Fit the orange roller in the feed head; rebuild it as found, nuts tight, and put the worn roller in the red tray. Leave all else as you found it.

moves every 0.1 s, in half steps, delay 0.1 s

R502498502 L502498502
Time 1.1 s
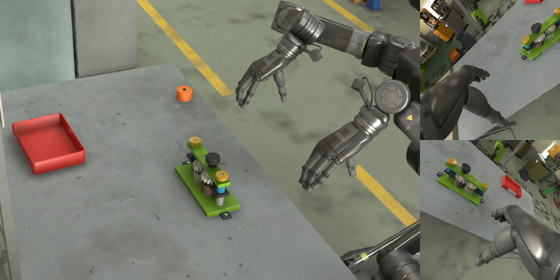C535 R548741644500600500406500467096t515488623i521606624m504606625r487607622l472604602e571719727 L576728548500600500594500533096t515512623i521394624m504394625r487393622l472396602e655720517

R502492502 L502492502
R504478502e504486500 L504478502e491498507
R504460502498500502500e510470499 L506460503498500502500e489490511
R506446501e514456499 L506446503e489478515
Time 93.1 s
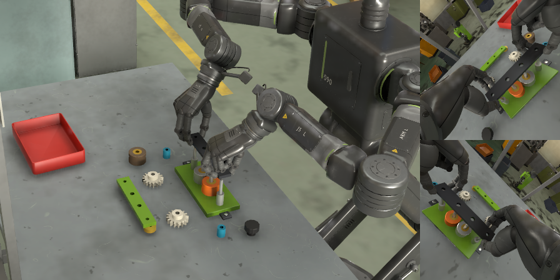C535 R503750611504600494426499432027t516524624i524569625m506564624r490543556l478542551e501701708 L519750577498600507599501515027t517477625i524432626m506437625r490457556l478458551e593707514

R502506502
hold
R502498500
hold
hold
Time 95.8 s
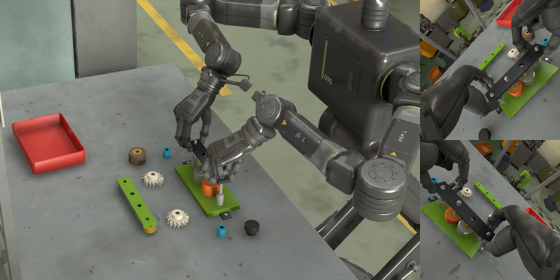C535 R503754611504600494426499433028t516524624i524569625m507564625r490543556l478542551e501705708 L519754577497600506599502515028t516477624i524432626m507437625r490457556l478458551e593709514

R502486500e500486500 L502494500
R502478500 L504486500
R502480500 L502484500
hold
R502494502 L502494502
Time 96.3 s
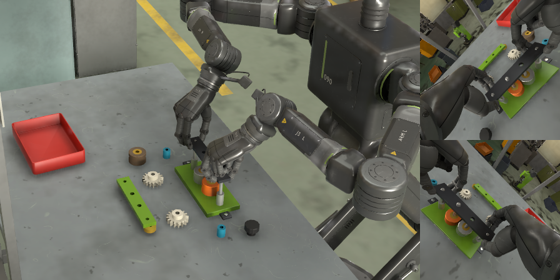C535 R503752611504600494426499433027t516524624i524569625m507564625r490543556l478542551e501702708 L519752577498600506599501515028t516477624i524432626m507437625r490457556l478458551e593708514

hold
hold
R502502502 L502502502
R500508502 L502508502
R500512502 L504512502
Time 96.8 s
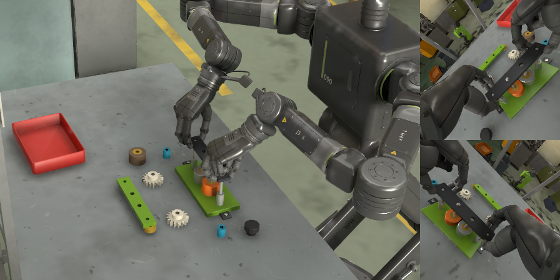C535 R503752611504600494426499433027t516524624i524569625m507564625r490543556l478542551e501702708 L519752577497600506599502515028t516477624i524432626m507437625r490457556l478458551e593708514

R502510500 L504510502
R502504500 L502506500
hold
Rt497532488
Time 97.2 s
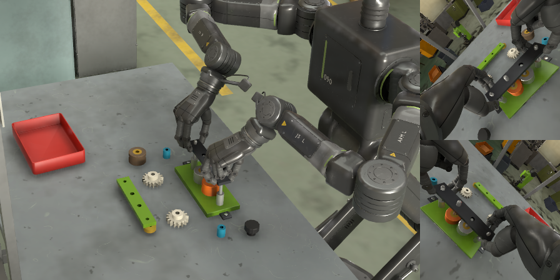C535 R503754611504600494426499433027t516524624i524569625m507564625r490543556l478542551e501704708 L519755577498600506599502515028t516477624i524432626m507437625r490457556l478458551e593710514

hold
Lt495467488i498521493m499513495
R502506502 L502506502
R502522502 L504522502e500504502
R502534502 L502534502
R502536500 L502536500
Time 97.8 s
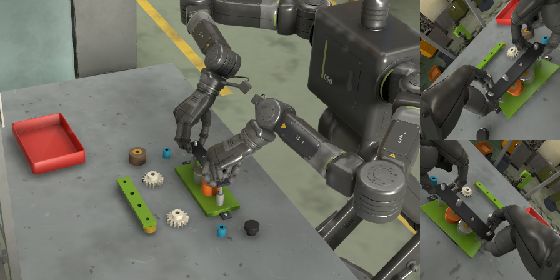C535 R503757611504600494426499433027t516524624i524569625m507564625r490543556l478542551e501705708 L519757577498600506599502515028t516477624i524432626m507437625r490457556l478458551e593710514

R502530500 L502530500
R502520500 L504520502
R502510502 L502510502
hold
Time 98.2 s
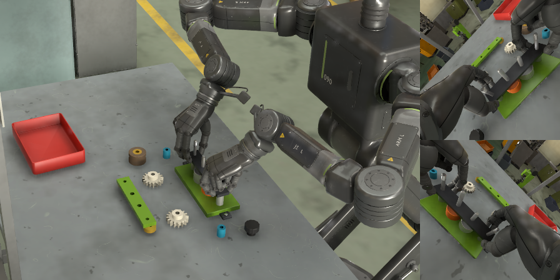C535 R503763611504600494426499433028t515524624i524569625m507564625r490543556l478542551e501709708 L519764577498600506599502515028t516477624i524432626m507437625r490457556l478458551e594714515

hold
hold
Rt498517496i499490498m500493498 L504498502500500500500t497482495i499511497m500507497
R500496500t500501500i500499500m500499500 Lt500499500i500501500m500501500
Rt500499500i500501500m500501500 L502498502t500501500i500499500m500499500
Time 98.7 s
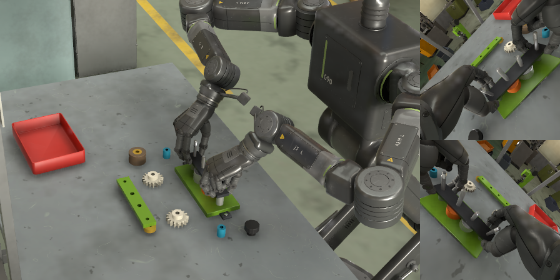C535 R503764611504600494425499433028t515524624i524569625m507564625r490543556l478542551e501709708 L519764577497600506599502515028t516477624i524432626m507437625r490457556l478458551e594714515

R502496500t500499500i500502500m500502500 Lt500501500i500498500m500498500
Rt499499500i500502500m500502500 L502496500t499501500i500498500m500498500
R502490502t499499500i500503500m500503500 L502490500t499502500i500498500m500497500
R502466502t499493500i500508500m500511500r500498503l500499503 L502466500t499506499i500493499m500490499r500500503l500501503
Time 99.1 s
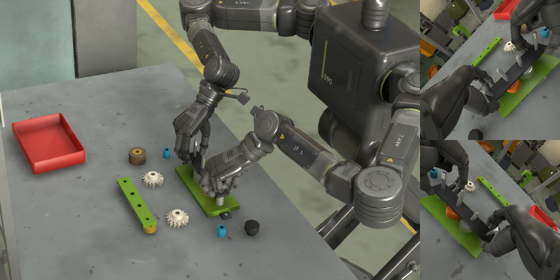C535 R503764611504600494426499433033t516520624i524571626m507566625r490543556l478542551e501709708 L519764577498600506599502515033t516480625i524429626m507434626r490457556l478458551e594714515

R500438500t500489500i500512500m500516500r500497504e496460502 L500438500t499510499i499489499m500486499r500501504
R498410498t500490500i500511500m500514500r500498507l501498506 L498410498t499510500i499488500m499485500r500502507l501502506
R490400495500498500500i499506500l501499503 L492400495500502500500t500506500
R467426485502484502500t500498500m499503500r500500504 L468426483498516500500i500497500r500500504l500500503e494456501
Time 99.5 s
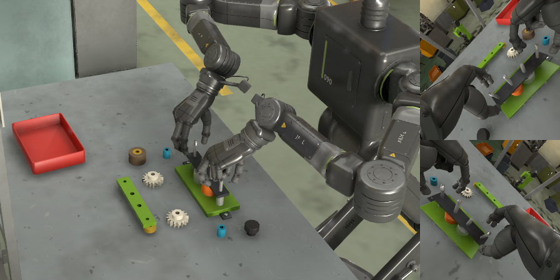C535 R502753611504600494426498433056t515511625i524583626m507581626r490540561l478540554e501702708 L519753576497600506599502515054t515489624i524419626m507420625r490459560l478460555e593709514

R443464473504470504500r500500502l500500502 L443464471496530498500r500500502l500500502
R431496468506462505500r500500502 L431494464494538499500r500500502
R431514468504460506500 L433512466494540499500
R437526471504462506500r500500501l500500502 L439526467494538501500r500500501l501500501
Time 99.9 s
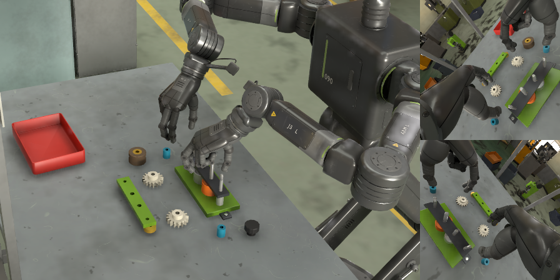C535 R492743606502600497439499421060t515509625i523585626m506584625r490540565l478539558e500698706 L509744572499600504600501497060t515491624i524416626m506416625r490459565l478461558e592703515

R446540475504466506500 L447540472494534501500
R456564480502480504500 L458566477496520500500
R465588485500492502500e498538478 L466586481e485538513
R479584492l501500500 L481584488e493536509
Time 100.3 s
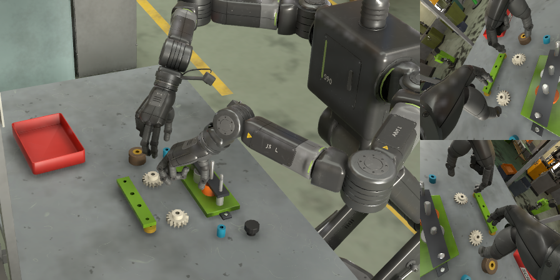C535 R480752601500600501458501409060t515509625i523585626m506584625r490540566l478539559e499702701 L498752566501600500597499475061t515491624i524416626m506416625r490459566l479461559e587707517

R492564497 L494562497
R502532500 L502534500500500502500
R504510502
hold
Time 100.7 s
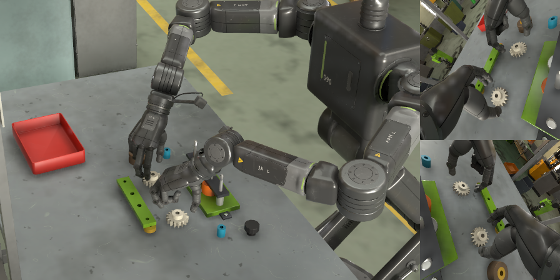C535 R477766600500600500459500409060t515509625i523585626m506584625r490540566l479539559e499709699 L495766564500600500597500475061t515491624i524416626m506416625r490459566l479461559e586713519

hold
hold
R502508502t500505500i500496500m500494500 L502508502t500493500i500505500m500506500
R504518504t500511500i500490500m500489500 L504518502t500488500i500511500m500511500
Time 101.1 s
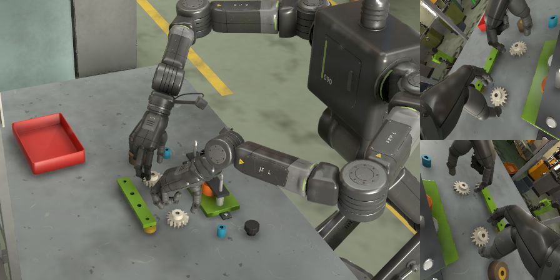C535 R477766600500600500459500409060t515509625i523585626m506584625r490540566l479539559e499709699 L495766564500600500597500475061t515491624i524416626m506416625r490459566l479461559e587713518

R504524504t500512500i500489500m500488500 L504524502t500488500i500512500m500512500
R502522502t500511500i500488500m500487500 L502522502t500489500i500512500m500512500
R502514502t500510500i500487500m500487500 L502514502t500491500i500513500m500512500
Rt500510500i500486500m500487500 Lt500491500i500513500m500513500
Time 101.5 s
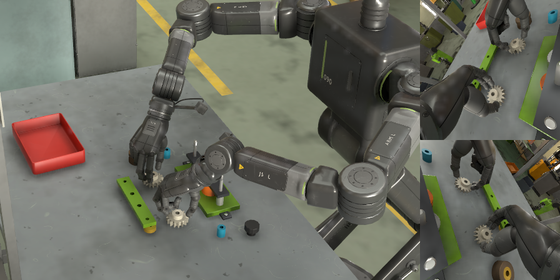C535 R478771600500600500459500409036t515521625i523573626m506570626r490540566l479539559e500711699 L495771564500600500597500475035t515478624i524429626m506429626r490459566l479461559e587716519

R502500502t500511500i500493500m500494500 Lt500491500i500506500m500506500
Rt500501499i500497499m500499499 Lt500501500m500501499
Rt501510497i499495498m500495497r500500499l500500499 Lt500491497i499504498m500505497r500500499l500500499
R502496500t502519493i499490496m500490495r500500497l500500497 L502496500t501482494i498510496m500510495r500500497l500500497
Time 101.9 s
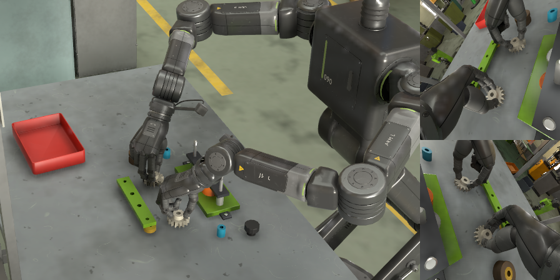C535 R478771600500600500459500409020t515527625i524563626m506561626r490540566l479539559e500711699 L495771564500600500597500475020t515473625i524438626m506437626r490459566l479461559e587716519

R502474500t502524492i498488496m500489495 L502472500t502474491i498512495m500513494
R502446500t502521493i499490496r500500497l501500497 L502442502t502479493i499510497m499511495r500500497l501500497
R502418504t501517495i498491497m499492496r500500497e497458506 L504414506t501484495i499507498m499509497r500500497
R507402511l501501498e497450510 L509400513l501499498
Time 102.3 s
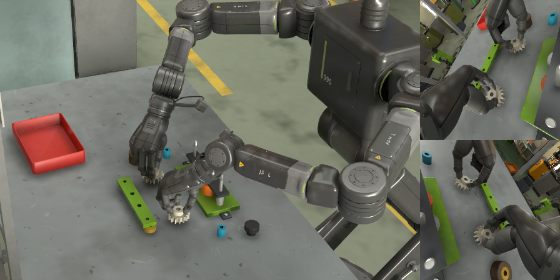C535 R478767600500600500459500409017t515529624i524562625m507560625r490540563l479539556e499709700 L495767564500600500597500475017t516471624i524441625m506438625r490459562l479461556e587714518

R514398527500502500500r500500497l500500498e502450528 L520398526500498500500m500509496r500500497l500500498e496446496
R524406544500506500500t502517495l500500498e508458544 L534406543500492500500l500500498
R534428565500516500500i499491497m500492497r500501497l500500498e513468559 L547428562500482500500r499499497l500500498
R541452583500526498500l500501498e520476575 L559450575500472498500t501482494i498508497m500510496l500499498
